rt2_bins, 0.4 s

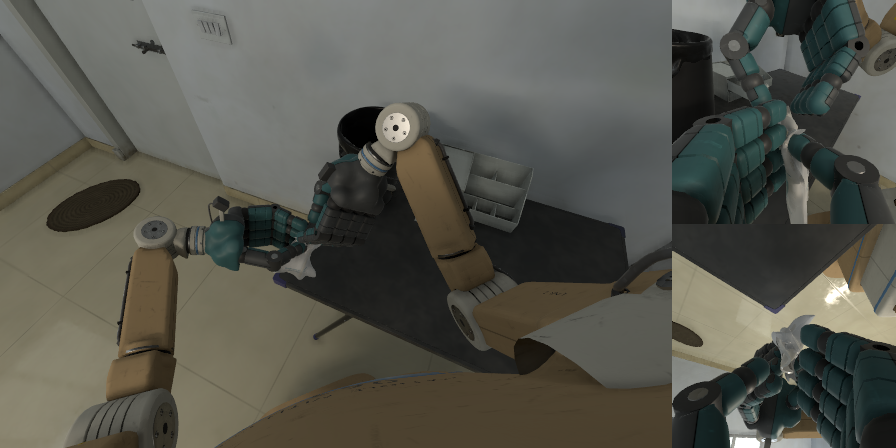R 443 -122 976, 5 55 -83, -100 8 -1, 33, tips 0 -30 180, 43 28 183, 14 28 183, -14 28 183, -43 28 183. L 450 -62 936, -21 -95 -23, -97 18 15, 0, tips 0 18 181, 43 -8 184, 14 -8 184, -14 -8 184, -43 -8 184. Camera 88 -27 1488, 55 -20 -81, -35 -94 0

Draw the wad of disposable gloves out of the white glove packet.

0 127 134 118 128 128 128 203 128 129 128 128 126 127 128 126 127 128 126 127 128 126 127 128 128 128 128 128 128 255 128 128 128 128 128 128 128 128 128 128 128 128 128 128 128
